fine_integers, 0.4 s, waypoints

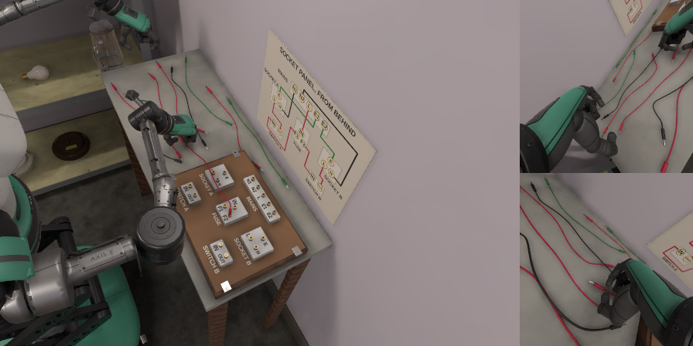R 548 142 19, -1 6 -100, 98 21 0, 6, tips 17 32 106, 18 63 108, 6 43 74, -10 40 66, -21 39 59. L 547 439 139, -1 0 -100, -91 42 1, 37, tips 15 -11 112, 15 -82 113, 6 -44 74, -10 -40 66, -21 -39 60. Base. Camera 332 -565 900, 35 46 -82, 87 -48 10
54776,14217,1897,-19487,-24029,-606,610,1718,3179,10617,1788,6263,10805,627,4315,7422,-979,4049,6564,-2116,3919,5925,54724,43850,13946,16825,-26478,-101,3684,1495,-1111,11220,1498,-8192,11296,636,-4399,7422,-997,-4004,6638,-2131,-3900,5978,0,0,0

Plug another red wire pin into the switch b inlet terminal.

55915,15032,-1006,-19454,-23987,-824,630,1720,3158,10621,1712,6238,10815,625,4320,7438,-982,4055,6487,-2091,3912,5931,54712,43871,13949,16826,-26480,-103,3718,1480,-1086,11220,1500,-8203,11299,627,-4401,7492,-1003,-4057,6686,-2068,-3914,5900,-2,2,3
